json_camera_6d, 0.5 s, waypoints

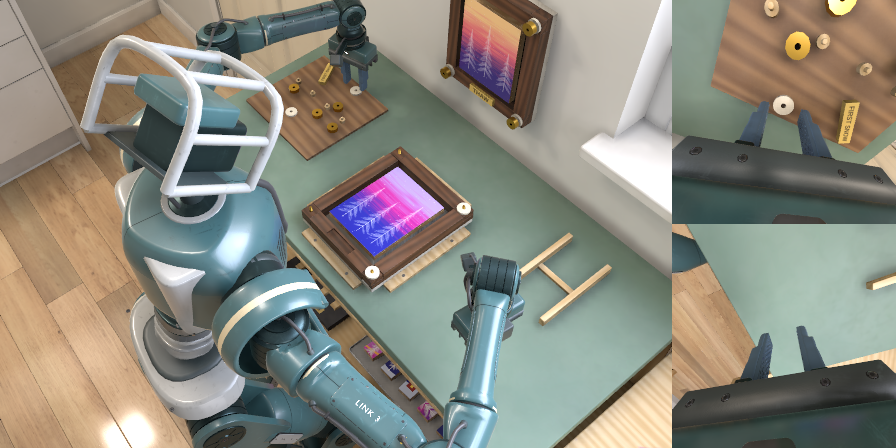R 252 202 1243, 7 58 81, 86 -45 25, 33. L 47 -348 1760, 8 60 80, -78 -46 42, 39. Base. Camera 1261, -7 -59 -81
{"right": {"position": [0.252, 0.202, 1.243], "rotation": [-0.505, -0.682, 0.529, 0.860, -0.446, 0.247], "gripper": 0.033}, "left": {"position": [0.047, -0.348, 1.760], "rotation": [-0.615, 0.661, -0.430, -0.784, -0.456, 0.421], "gripper": 0.039}, "base": [0.000, 0.000, 0.000]}

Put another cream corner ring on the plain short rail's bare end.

{"right": {"position": [0.252, 0.202, 1.243], "rotation": [-0.505, -0.682, 0.529, 0.860, -0.446, 0.247], "gripper": 0.033}, "left": {"position": [0.048, -0.335, 1.776], "rotation": [-0.616, 0.660, -0.430, -0.784, -0.457, 0.421], "gripper": 0.039}, "base": [0.000, 0.000, 0.000]}
